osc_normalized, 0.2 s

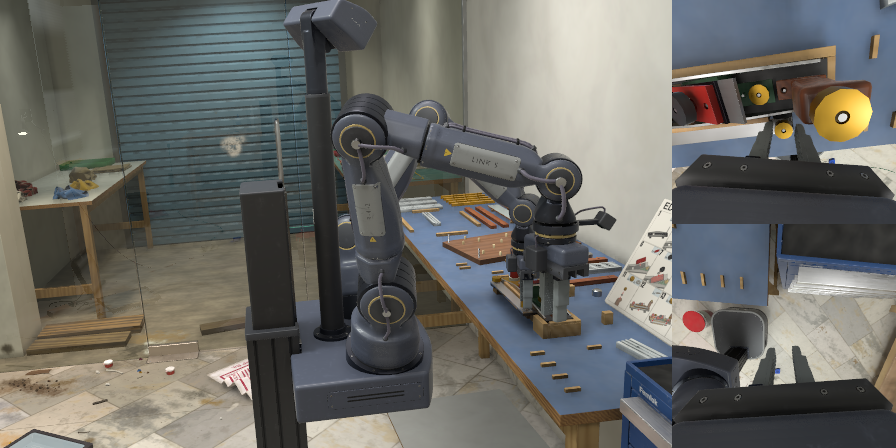R 302 -400 1089, 0 0 -100, 16 -99 0, 23. L 446 48 928, 0 0 -100, -23 -97 0, 31. Base. Camera -147 -1337 1499, 10 97 -24, 99 -12 -6

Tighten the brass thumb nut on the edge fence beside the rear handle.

[0.000, 0.000, 0.000, 0.000, 0.000, 0.000, 0.59, 0.005, -0.003, -0.002, 0.003, 0.001, 0.601, 0.61, 0.000, 0.000, 0.000]
